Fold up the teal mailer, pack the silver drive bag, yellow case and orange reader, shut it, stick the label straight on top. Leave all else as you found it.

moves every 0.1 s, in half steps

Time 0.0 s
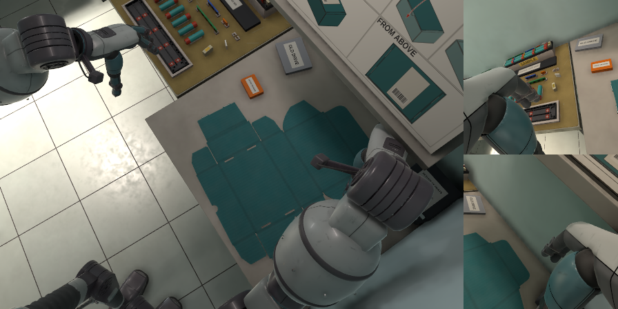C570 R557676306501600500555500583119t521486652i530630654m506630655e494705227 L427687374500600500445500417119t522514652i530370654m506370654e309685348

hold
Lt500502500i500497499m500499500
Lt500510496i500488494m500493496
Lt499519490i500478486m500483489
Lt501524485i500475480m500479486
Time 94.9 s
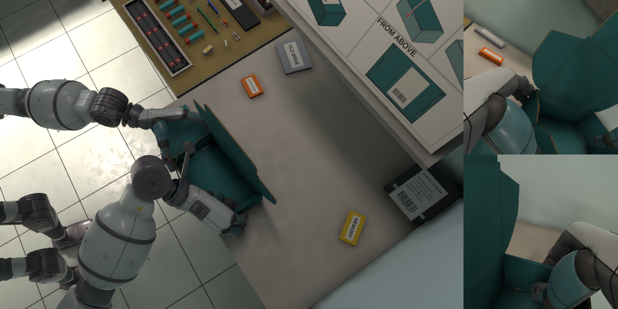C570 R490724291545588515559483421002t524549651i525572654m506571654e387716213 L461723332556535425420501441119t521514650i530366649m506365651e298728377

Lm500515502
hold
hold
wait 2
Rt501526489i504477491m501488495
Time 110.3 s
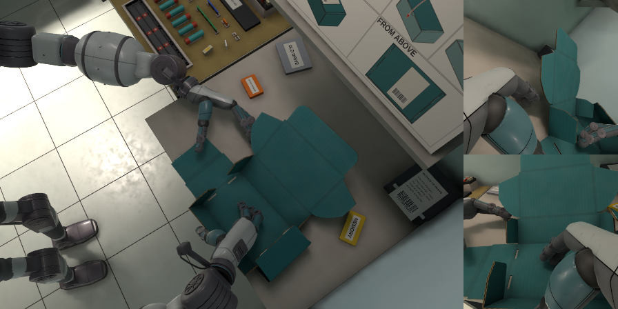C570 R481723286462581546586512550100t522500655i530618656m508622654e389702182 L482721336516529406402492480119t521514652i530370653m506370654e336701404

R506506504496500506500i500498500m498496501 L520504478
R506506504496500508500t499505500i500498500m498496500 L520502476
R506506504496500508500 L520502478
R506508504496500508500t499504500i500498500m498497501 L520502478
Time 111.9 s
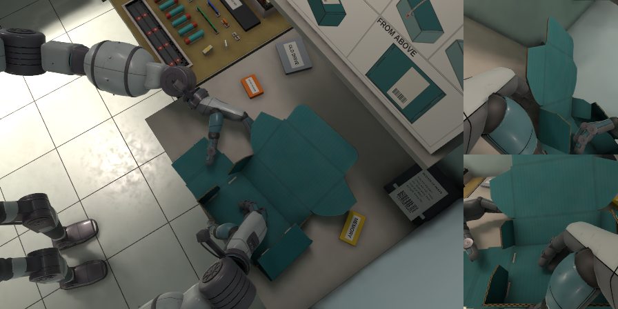C570 R485723288454579541584524549072t522513654i530604655m507608654e396699187 L489722328517530406402492480119t521514652i530370653m506370654e342701398

Rt500509499i500496499m499494500
Rt500509499i500496500m499494500
Rt500506499i500497500m499495500
Rt500504500m499496500
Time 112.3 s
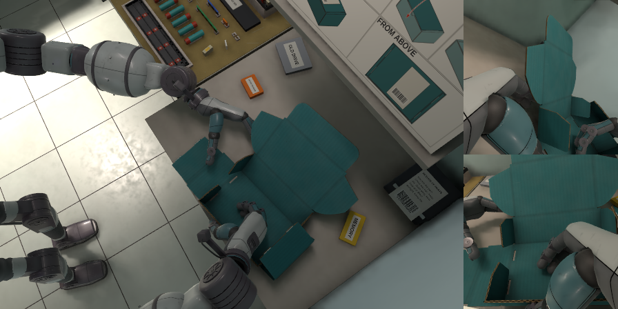C570 R484723288454579541584524549060t522519653i530598655m507601654e397699188 L489722328517530406402492480119t521514652i530370653m506370654e343701398

Rm499497500
Rt500502500
Rt500501500
Ri500501500 Li501500500
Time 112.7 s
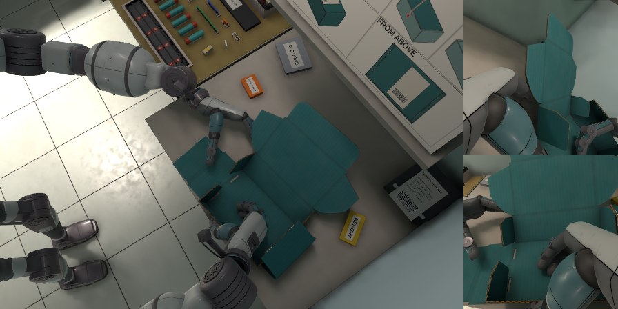C570 R484723288453579540584525549058t521519653i530597654m506598654e397699188 L489722328517530406402492480119t521514652i530369653m506370654e343701398

R500506500
R500510500t500501500
R500512500m500501501 L496502494500496500500
Rt500501500i500501500 L486502484502488500500t500501500m500499500e482492524
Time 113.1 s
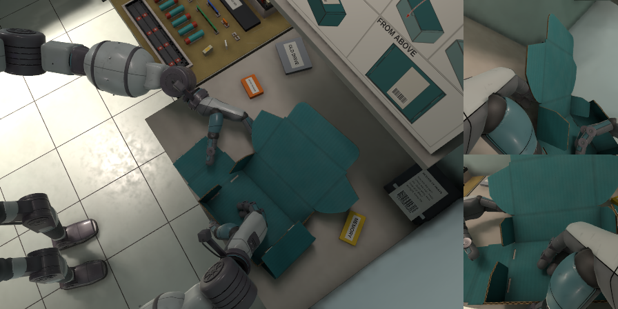C570 R485724288454579541584524549059t521518653i530598654m506597653e397699188 L489722328518529406403492479119t522514652i530369653m506370654e342701399

Rt500501500 L482502476504486500500t500504498i500496498m500496498e480488532
L484498476504488498500i500497499m500499500e486486528
L486500474504488498500t500505498i500495498m500497499e488494516
L488498474504488498500t500503498i500496497e486504504
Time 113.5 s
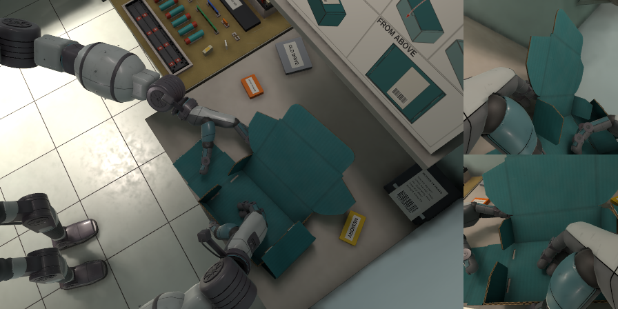C570 R485724288454579541584524549060t521517653i530599654m507596653e396699188 L486722323528532409405494469119t521518650i530365651m506367653e338699404

L486498466502488498500t500501499i500498498e478530480
L488496466502486498500t500502499i500494496m500499499e468556454
L490498470504486500500t500498501i500496497m500501500e466564440
L490500476504486500500t500500501i500497497e468556440
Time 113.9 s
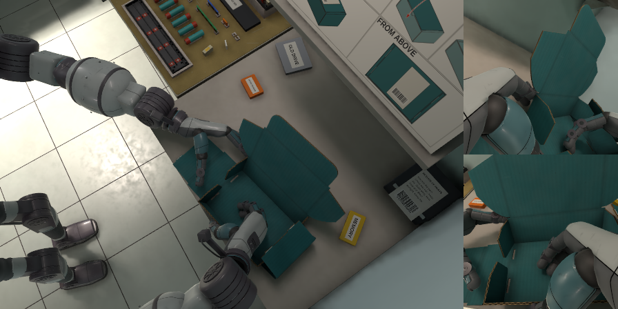C570 R485724288454579541584524549060t521517653i530599654m507596653e397699188 L483721317537534413409495459119t521520649i530364651m506366652e333709396

L490500478504490500500t500498501i500497497e474544446
L490500478504494500500t500501499i501499497m500499500e480536454
L490500478504494498500i501500498m500498499e482530460
L490502478506494500500t500504498i501501499m500498499e482528460
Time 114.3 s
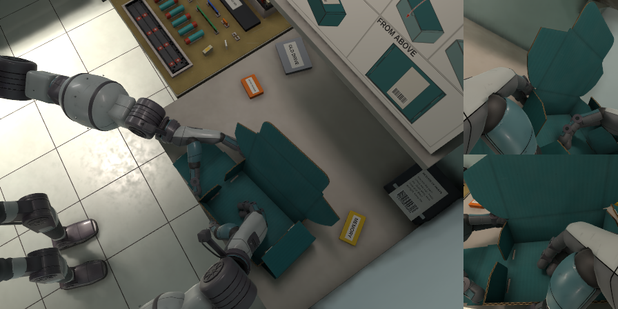C570 R485724288454579541584524549060t521517653i530599654m507596653e397699188 L481721313543536417412497453119t521519649i530361647m506366652e328717386

L490500478506494500500t500503498i501500499m500496498e484526460
L488500478506494500500t500506496i501497496m500493495e484524460
L492500482t499508495i501494494m500490492
Lt500511494i501491492m500487489
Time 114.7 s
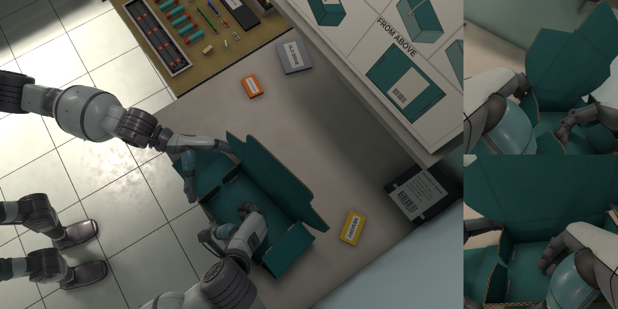C570 R485724288454579541584524549060t521517653i530599654m507595653e396699188 L479721309546539420414498449119t521525646i530356642m506357647e325722378

L500502498t501511494i501489491m500488489
R498510500 Lt498506496i501491492m500494495
Lt500504496m500499499
Lt500502498i500498499m500501502
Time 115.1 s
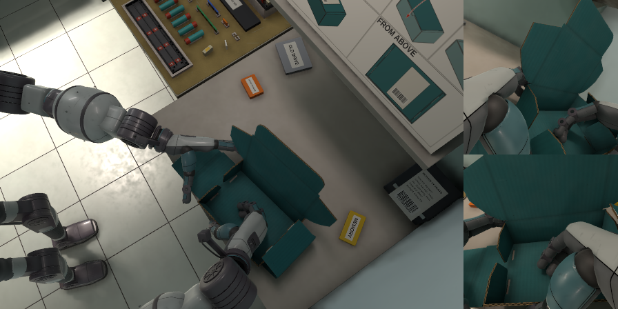C570 R485724288454579541584524549060t521517653i530599654m507596653e396699188 L479721309546539420414498450119t520535640i530345633m505347638e324721378

Li500500501
Li500501503
L502502496502492498500i501502504
L504504490500484496500i501503504
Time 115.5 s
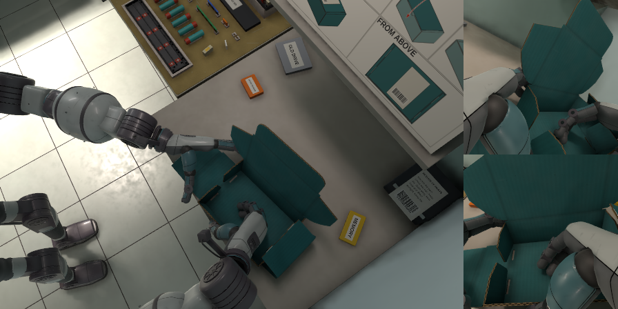C570 R485724288454579541584524549060t521517653i530599654m507595653e396699188 L479721309548539421415499448119t521537638i530344634m505348640e324723376

L506506484500480496500i501504504
L508504484500478496500i501504504
L508504484498478496500i501504503
L506506484500478496500i500503502m500501501
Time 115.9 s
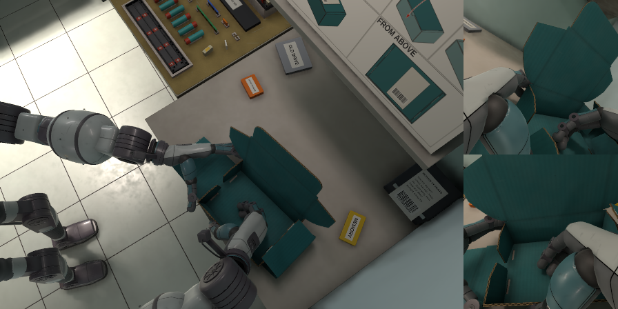C570 R485724288454579541584524549060t521517653i530599654m507596653e396699188 L481722307560536429424500436119t522536639i530347638m505348640e319730355

L504506490500484498500t500496502i500502501m500505504
L502502496t500492504i499501500m500508506
L502500502t500489506m500510508
L502500504t500501500m500511507
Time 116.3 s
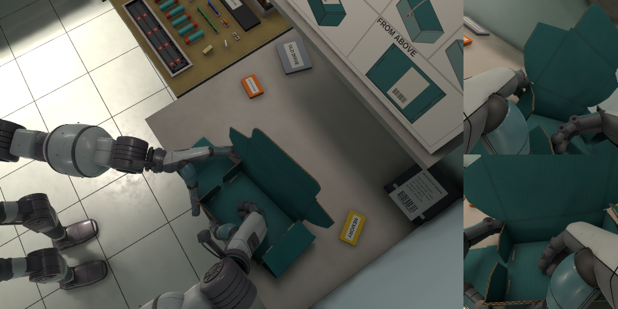C570 R485724288454579541584524549059t521518653i530599654m507596653e396699188 L481722306565536433428501430119t521532641i530347638m505355645e317732345

Rt501495500i500504500m499508501 L502500504t500504498i500502502m500501500
Rt501501500i500499500m499502501 L502500502t500502499i500505503
L502500502t500497502i500506504m500502499
Lt500494503i500506503
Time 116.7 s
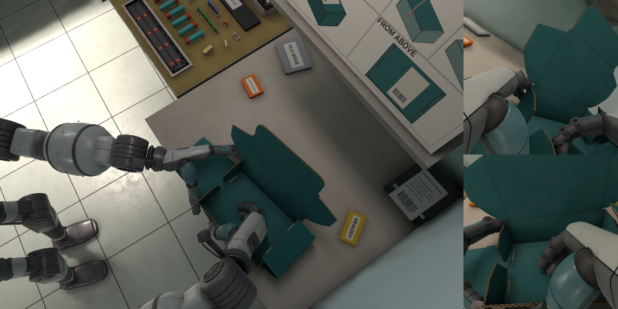C570 R485724288454579541584524549061t521516653i530599654m507595653e396699188 L481722307565536433428501430119t521532641i529350639m505356646e317732346

L500500502t500495503i500506503m500503501
L500500502t500494502i500506503m500503501
L500500504t500494502m500503501
Lt500494503i500505503m500504502
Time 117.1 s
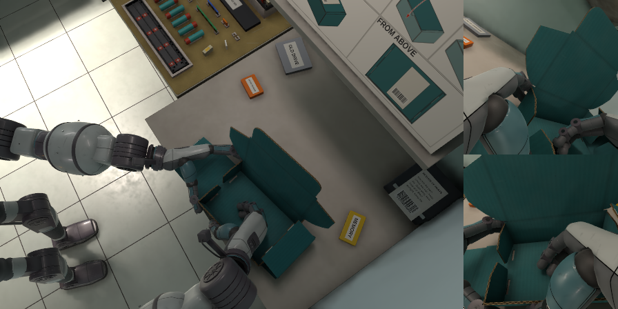C570 R485724288454579541584524549059t521517653i530598654m507595653e396699188 L481722307565536433428501430119t521527643i529355642m505360647e317732346

Rt500502500 L502502504t500493503i500505503m500504502
L502506502t501493503i500506503m500505502
Rt500495500i500505500m499509501 Lt501491503i500506503m500505502
Rt500498500i500501500m499506502 Lt499491503i500506503m500505502
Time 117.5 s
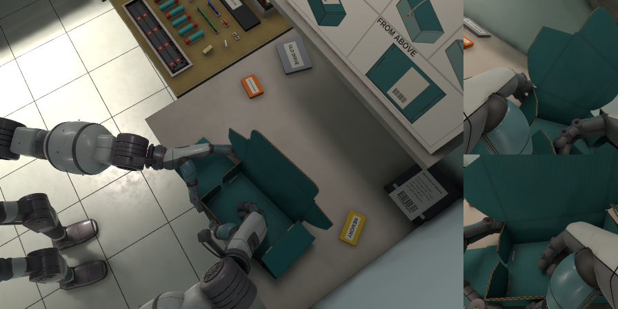C570 R485724288454579541584524549057t522519653i530598654m507595653e396699188 L481722308565536433428501430119t522524645i530358644m505363649e317732347

Rt500495500i500504500m499510502 Lt498491503i500506503m500505502
Rt500497500i500503500m499512502 L502504500500500500500t498492503i500506503m500506502
Rm498513502 Lt498491503i500506503m500507502
Rt500498500m498514502 Lt498490503i500506503m500508502
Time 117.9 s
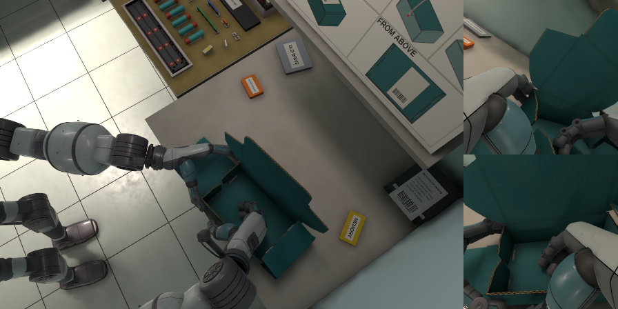C570 R484724288454579541584524548066t521514653i530603654m507597653e396699188 L481722308566536434429501430119t522518648i530363647m506365651e317732346

Rm498515502 Lt498489503i500506503m500508503
Rm498516502 Lt498488503i500506503m500509503
Rt500501500i500499500m498515503 Lt498488503i500506503m500511503
R498492498t500498500i500502500m498519503 L502504498t498486503i499508503m500513503
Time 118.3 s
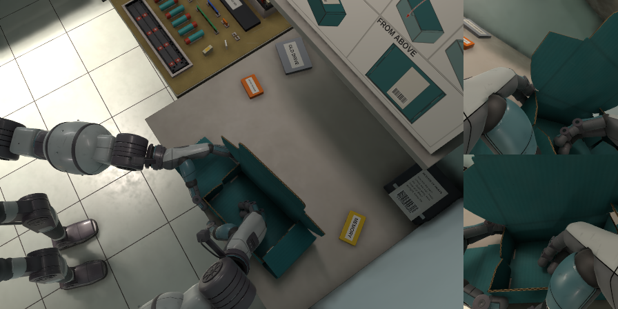C570 R484723288454579541584524548068t521513653i530603654m506599653e396699188 L481722308566536433428501430119t522514649i530365649m506366652e317732346

R494464494m498520503 L502502498t498485503i499510504m500514503
R488432490m499515501 Lt498483503i499511504m500515503
R480406484500500502500t500502500i500499500m501507499 Lt498482503
R468414470502514512500t500506500i500495500m502496499 Lt498480503i500511503m500515502
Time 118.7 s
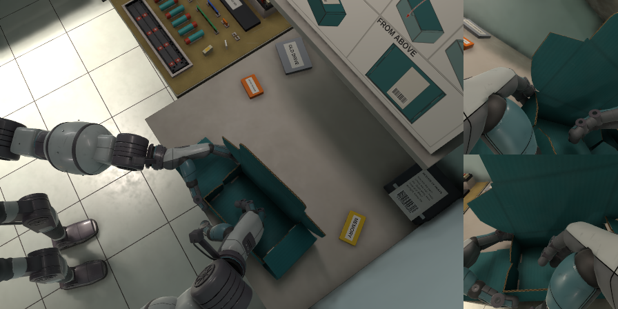C570 R481710285453579540584525548081t521511653i530605654m504620656e398695184 L481722308566536434428501430119t522515650i530366650m506367653e317732346

R458442456502532524500t500509500i500491500m501491499 L500502500
R462468452504542530500t500511500i500489500m501489499 L490502510500502500500t498478503i500512503m500516502
R476476458504544532500t500509500i500489500m500490500 L474502522500504500500
R488484468504546532500t500508500i500489500m500490500 L466502534500506500500t498476503i499512503m500517502e474496566
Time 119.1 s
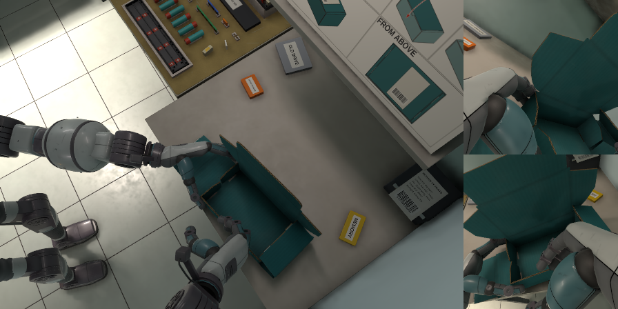C570 R474700276453568556588541524058t521523653i530593654m506609654e391694173 L479722310565536433427501431119t522515650i530366650m506367653e314732350

R498490478504546530500t500508500i500489500m500490500 L464502536500508500500
R506496482504546528500t500508500i500489500m500489500 L464502536500508500500t498474504i499514504m500518502
R510500480504546528500t500508500i500489500m500489500 L464502534500508502500
R512504480506548528500t500509500i500495500m500489500 L464502534500506502500t498472504
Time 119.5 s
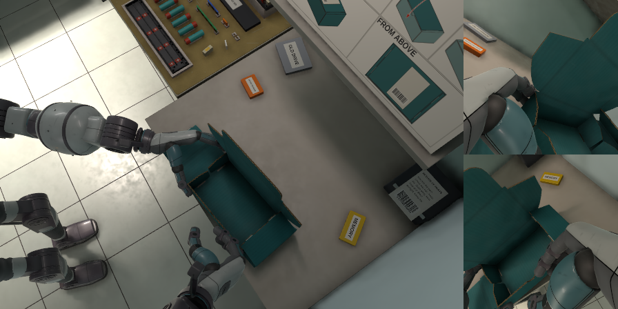C570 R475698273461558572582557499039t521530653i530581655m506598655e386696171 L472722316562536430424502435119t522515650i530367650m506367653e308731365

R516502480506548528500t500509500i500495500m500489500 L464502536498506500500
R518504482504546528500t500503500m500489500 L462502536498508500500t498470504i500515504m500519502
R520508482504546528500t500503500m500489500 L464502536500508500500t498469504
R520512482504548528500t500500499 L464502534500506500500
